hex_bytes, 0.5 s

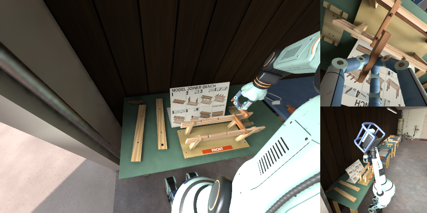R 427 449 355, 2 100 2, -99 2 -14, 5, tips 0 -16 145, 6 5 143, -4 6 145. Base. Head -10 52. Camera 710, 0 79 62, 100 0 0

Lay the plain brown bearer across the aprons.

AE0C1A86D8057F0879D2A800800800800800800800800800800800800800800
